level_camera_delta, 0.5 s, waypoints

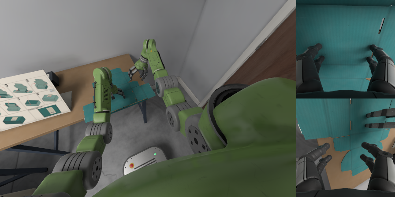R -92 607 571, -40 90 -18, -82 -44 -36, 79, tips 18 -47 147, 18 48 146, -18 49 146, -18 -47 146. L -251 672 417, 0 100 1, -91 0 -41, 120, tips 19 69 147, 18 -67 146, -18 -67 146, -18 68 146. Base. Camera 687, 0 85 53, 100 0 0

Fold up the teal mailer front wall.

R496504505501499500501t500500500i500500500m500500500r500500500 L506490486499500500493t499495502i500503502m500497500r500500501 B500500500
